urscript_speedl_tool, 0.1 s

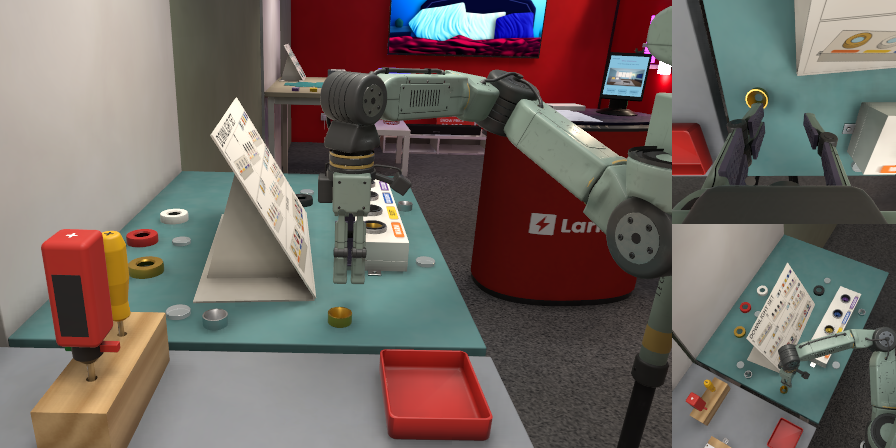R 28 337 759, 1 100 1, 0 -1 100, 51. Base. Camera 413, 1 34 94, 100 -3 0

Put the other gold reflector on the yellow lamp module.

speedl(in_tool([0.017, -0.071, 0.009, 0.00, 0.00, 0.00]), a=5)
rq_move(146)
set_base([0.000, 0.000, 0.00])
